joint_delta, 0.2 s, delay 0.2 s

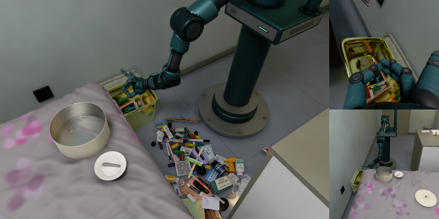R joints 4 109 63 47 -32 111, 655 -264 353, 55 -66 -50, -44 -75 50, 0, tips 0 -9 139, 35 103 129, 12 -1 142, -12 1 141, -35 103 129. Camera 997 676 1346, -35 -54 -77, -84 54 0

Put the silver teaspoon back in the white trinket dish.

R520463578483427483500t500506497i500502498m500488492r500498499l500502498
